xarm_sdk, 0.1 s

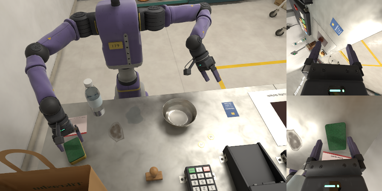R 495 -216 75, 34 16 -93, 42 -91 0, 68. L 283 388 140, 51 44 -74, -71 -28 -65, 68. Camera 869 67 766, -64 2 -76, 8 100 -5
right.set_servo_cartesian([494.6, -216.5, 75.3, -180.0, -22.2, 24.8])
right.set_gripper_position(845)
left.set_servo_cartesian([282.9, 388.2, 139.7, -138.5, 10.0, -60.0])
left.set_gripper_position(850)

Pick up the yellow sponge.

right.set_servo_cartesian([494.5, -216.5, 75.2, -180.0, -22.2, 24.7])
left.set_servo_cartesian([282.7, 399.9, 141.5, -136.8, 11.9, -58.1])
